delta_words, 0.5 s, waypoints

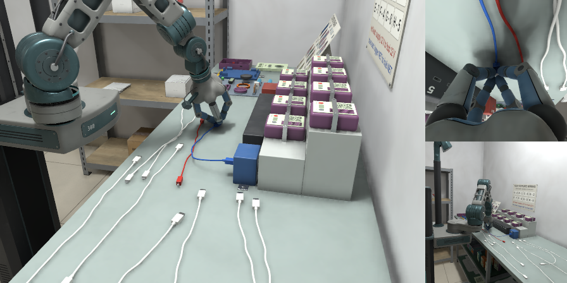R 13 442 1097, 29 90 31, -20 -26 94, 4, tips 0 -14 157, 18 0 157, 0 9 158, -11 0 158. Base. Camera 1276, 0 44 90, 100 1 0

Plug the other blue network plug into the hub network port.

R right 5 up 52 near 20 tipnear 1 cw 5 tipleft 1 close 4t500504499i493500497m500493496r507500496
